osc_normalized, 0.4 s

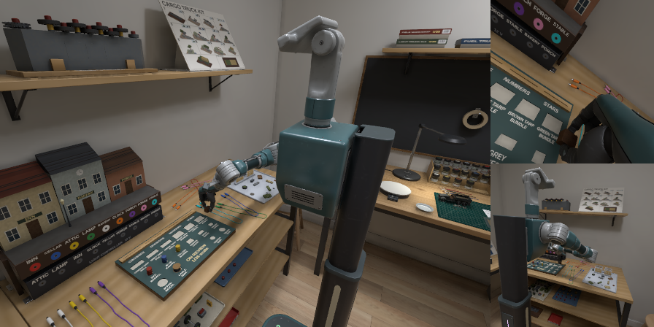R 466 -8 86, 0 0 -100, 100 -8 0, 8, tips 16 30 124, 15 61 126, 7 45 64, -10 43 57, -22 41 52. Base. Camera -118 651 680, 48 -78 -40, -85 -53 2

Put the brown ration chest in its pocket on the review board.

[-0.099, 0.561, -0.056, -0.002, 0.004, 0.055, 1.00, 0.000, 0.000, 0.000, 0.000, 0.000, 0.000, 0.000, 0.000, 0.000, 0.000, 0.000, 0.000, 0.000, 0.000, 0.000, 0.000, 0.000, 0.000]
